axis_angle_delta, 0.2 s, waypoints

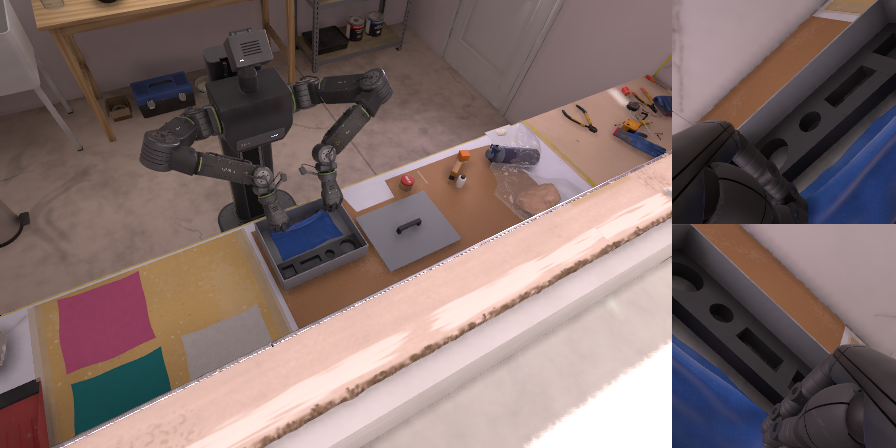R 497 -78 104, 0 5 -100, 100 7 1, 0, tips 13 37 105, 18 41 105, 7 43 108, -10 38 102, -24 40 92. L 497 94 104, -1 -5 -100, -100 6 0, 0, tips 13 -33 105, 18 -38 104, 5 -40 106, -11 -38 102, -24 -40 92. Base. Camera 1214 -343 1248, -47 31 -83, 47 88 7

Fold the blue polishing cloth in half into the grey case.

right position: 1.6 0.0 -0.9; rotation: -0.13 -0.90 -0.42 0.1; thumb: 0.3 2.6 -1.2; index: -0.1 -1.3 -0.7; middle: -0.2 -1.1 -0.6; ring: 0.0 0.1 0.0; little: 0.0 0.0 0.0
left position: 1.6 0.0 -0.9; rotation: -0.12 -0.96 0.26 0.2; thumb: 0.2 -2.5 -1.1; index: -0.2 1.1 -0.5; middle: -0.1 0.8 -0.4; ring: 0.0 0.0 0.0; little: 0.0 0.0 0.0
base: 0.0 0.0 0.0
